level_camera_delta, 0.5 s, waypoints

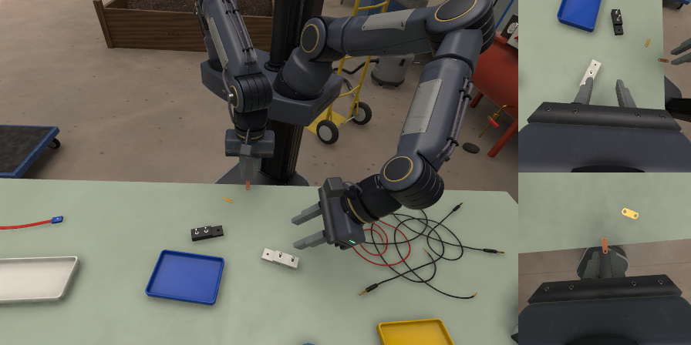R 0 491 496, 0 100 0, -100 0 -1, 19. L 106 458 300, -62 78 9, -1 -12 99, 42. Camera 525, 4 70 71, 100 -5 0

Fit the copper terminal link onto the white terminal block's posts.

R500500500 L531521450488539516500
